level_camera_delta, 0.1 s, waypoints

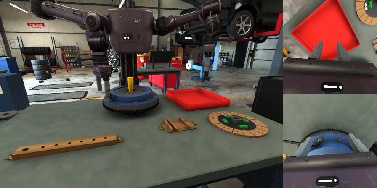R -179 170 607, -1 100 2, -56 -2 83, 96. L 350 90 738, 0 100 0, -45 0 -89, 37. Base. Camera 1135, 0 29 96, 100 1 0

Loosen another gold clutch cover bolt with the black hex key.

R537497528500509500501 L502500501500499501500 B500499500
